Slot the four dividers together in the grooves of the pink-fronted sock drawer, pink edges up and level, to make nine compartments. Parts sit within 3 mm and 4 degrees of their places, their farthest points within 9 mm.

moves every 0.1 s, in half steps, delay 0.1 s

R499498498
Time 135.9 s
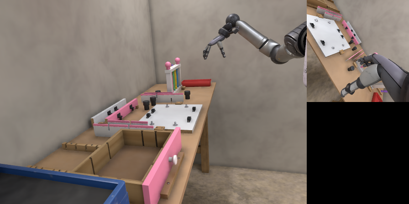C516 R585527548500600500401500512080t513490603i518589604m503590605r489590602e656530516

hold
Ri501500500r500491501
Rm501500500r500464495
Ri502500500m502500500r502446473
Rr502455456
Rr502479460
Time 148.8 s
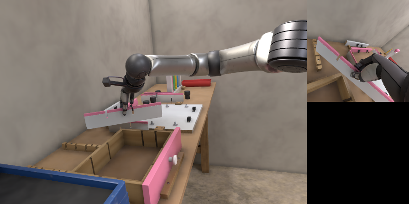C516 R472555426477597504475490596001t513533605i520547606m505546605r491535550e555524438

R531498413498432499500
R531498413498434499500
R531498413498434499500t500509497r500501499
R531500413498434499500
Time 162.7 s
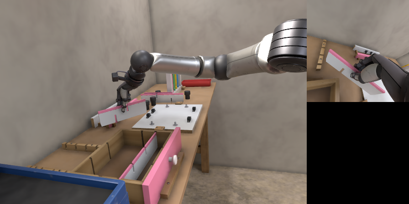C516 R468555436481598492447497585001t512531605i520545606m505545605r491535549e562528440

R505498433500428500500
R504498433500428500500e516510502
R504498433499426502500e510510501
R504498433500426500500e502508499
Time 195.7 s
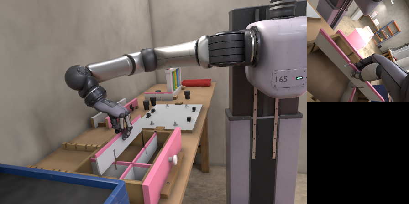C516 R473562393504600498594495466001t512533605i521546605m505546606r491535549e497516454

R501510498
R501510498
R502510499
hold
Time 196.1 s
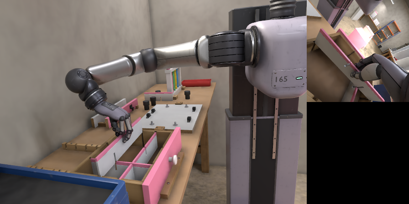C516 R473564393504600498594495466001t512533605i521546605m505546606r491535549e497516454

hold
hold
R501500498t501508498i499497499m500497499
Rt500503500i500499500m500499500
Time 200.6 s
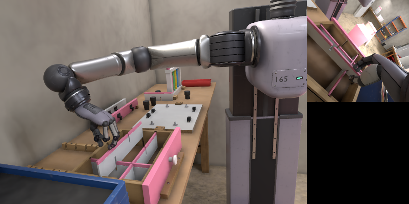C516 R464561379498600501594503467018t513524604i520555605m505554605r492534555e490514439

R502516499i500500501m500502501
R501516498
R500516500
R500516500i501500500
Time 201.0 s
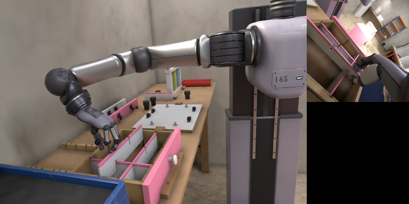C516 R465564379498600501594503467018t513524604i520555606m505555605r492534555e490514439

R500516500
R502516499
R502516499m500502501
R502514499
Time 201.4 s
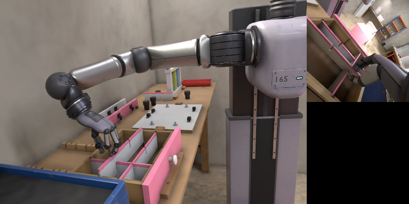C516 R465566379498600501594503467018t513524604i520554605m505555605r492534555e489514439

R500514500i500501500
R500516500
R500516500
R502516501
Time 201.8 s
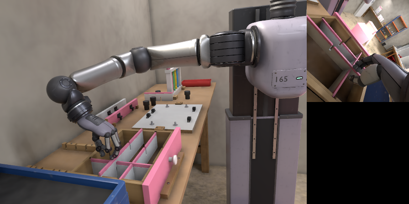C516 R465568379498600501594503467018t513524604i520555605m505555605r492534555e489514439

R502514501i499501500
R502514501
R500514500
R500514500
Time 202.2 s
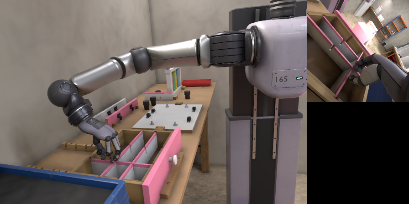C516 R465571379498600501594503467019t513524604i520555605m505555605r492534555e489514439

R500514500
R500516500
R498516499i501501501m501503501
R499500498500500500500i501502501m501504501
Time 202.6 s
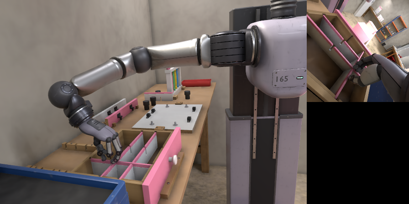C516 R465571379498600501594502467018t513524604i519554605m505554605r492534555e489514438

R498500499
hold
R502502501501500502500i500502501
hold
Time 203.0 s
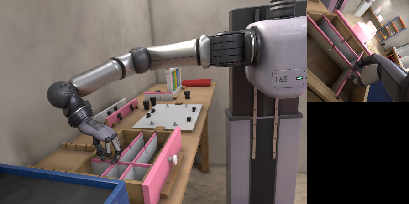C516 R464571379499600501594502467020t513523604i520555605m506557605r492534555e489514438

hold
R500490500m499501501
R500472500m499500501
R501444498i500501500m499499500
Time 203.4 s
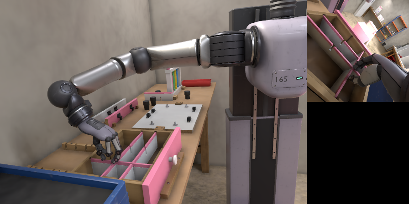C516 R464570379498600501594502467021t513523604i520556606m505558606r492534555e489514438

R502424499i500499499m500498499
R502426501
R502444501
R502468499m500499500
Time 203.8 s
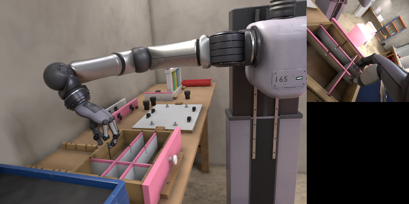C516 R464559379497600501594503467019t513523604i520555605m505556605r492534555e490514440

R502486499
hold
hold
hold
B500500498
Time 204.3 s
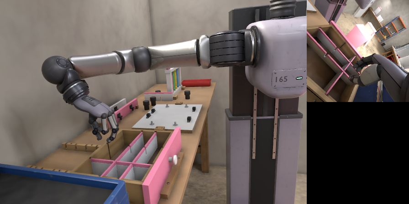C516 R464556379498600501594503467019t513523604i520555605m505555605r492534555e490514440

B500500492
B500500484
B500500476
B500500467
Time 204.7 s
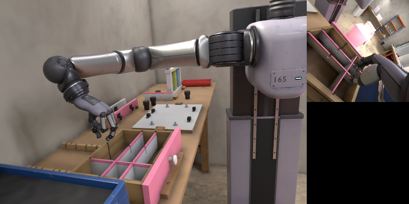C516 R463556384498600501593503464019t513523604i520555605m505555605r492534555e490514442

B500500459
B500500452
B499500446
B499501439
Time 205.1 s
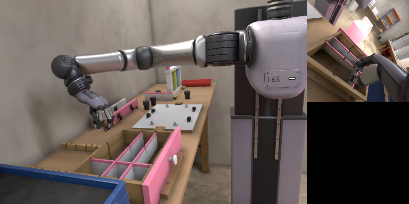C516 R458556402498600502588503452019t513523604i520555605m505555605r492534555e492514455

B500501434
B500500429
B500500425
B499500422
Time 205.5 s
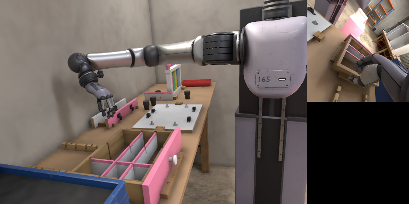C516 R456556431498600502576503435019t513523604i520555605m505555605r492534555e500514476

B499500420
B500500419
B500501418
B500501418
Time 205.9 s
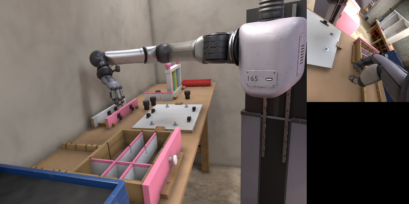C516 R462556466499600502557503418019t513523604i520555605m505555605r492534555e515514498

B499500420
B499500422
B500500425
B500501429
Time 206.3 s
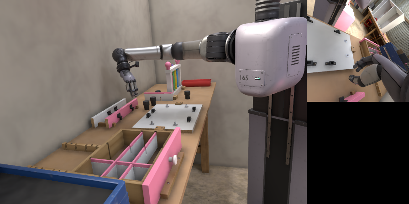C516 R475556498499600502536502407019t513523604i520555605m505555605r492534555e535514516

B500501434
B499500440
B500500446
B500500452
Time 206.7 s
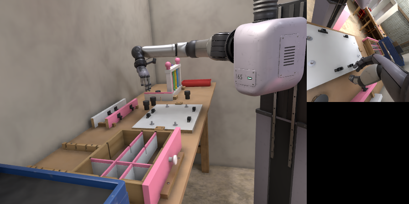C516 R492556521500600503517503402019t513523604i520555605m505555605r492534555e555514527

B500500459
B500500468
B500500476
B500500484
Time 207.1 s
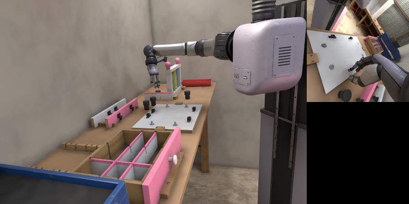C516 R503556533500600503506503400019t513523604i520555605m505555605r492534555e568514532

B500500492
hold
hold
hold
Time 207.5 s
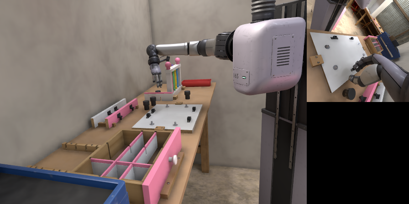C516 R505556535500600503503503400019t513523604i520555605m505555605r492534555e571514533

hold
R498498499500506500500
R495500503500514500500
R491500510500528500500
R486500515500542500500
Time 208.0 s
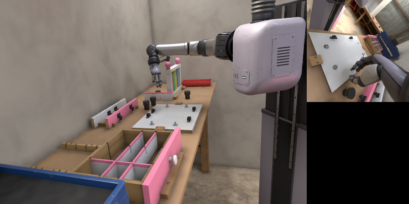C516 R505556535500600503500503400019t513523604i520555605m505555605r492534555e571514533

R482500522499556502500
R479502525499566502500
R479502525499570502500
R479502525499572502500
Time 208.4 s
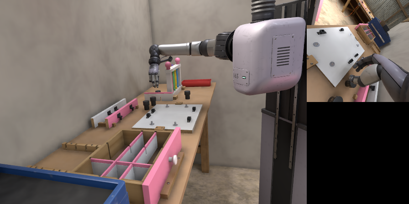C516 R502556539501600502469502405019t513523604i520555605m505555605r492534555e574514533

R479500525499572502500
R480502528499572502500
R483502526499572502500
R485502527499572502500
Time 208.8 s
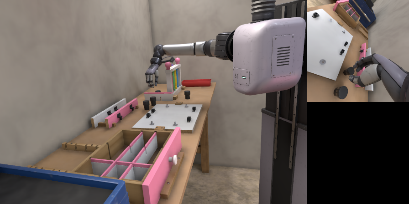C516 R498557544501600501431501427019t513523604i520555605m505555605r492534555e580515533

R485502527499572502500
R485500527499570502500
R486500527499570502500
R486502527499572502500
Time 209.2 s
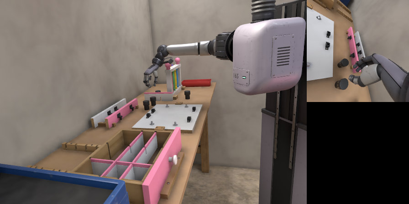C516 R495558549501600501407501464019t513523604i520555605m505555605r492534555e585514533

R488502528501572502500
R491502527501572502500
R493500527501572502500
R495502526499572502500
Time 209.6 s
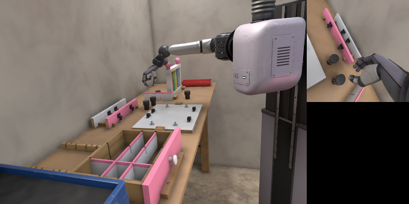C516 R493558554500600501400500508019t513523604i520555605m505555605r492534555e588511532

R497502526499572502500
R499502527499572502500
R501500529502572501500
R504500530502572501500
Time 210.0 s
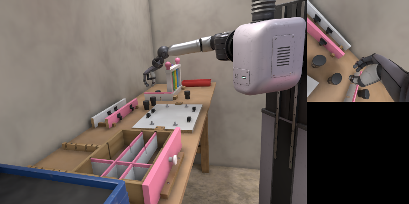C516 R493559559499600501413499550019t513523604i520555605m505555605r492534555e587508532

R509502529502572501500
R513502528502574501500
R515502529502574501500
R517502529502572501500
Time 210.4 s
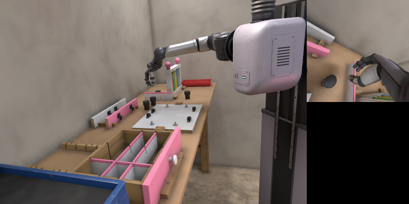C516 R494559565500600502443499582019t513523604i520555605m505555605r492534555e583507533

R519504530502572501500
R519506530502572501500
R519508530502572499500
R518512527502570499500
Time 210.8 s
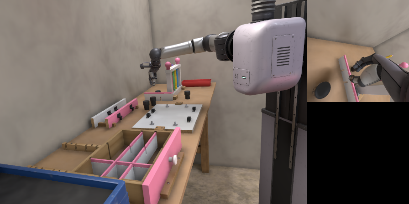C516 R498560571501600502485498599019t513523604i520555605m505555605r492534555e576508533

R518518526502564499500
R515524523502556499500
R510528515502538499500
R506528508502522501500
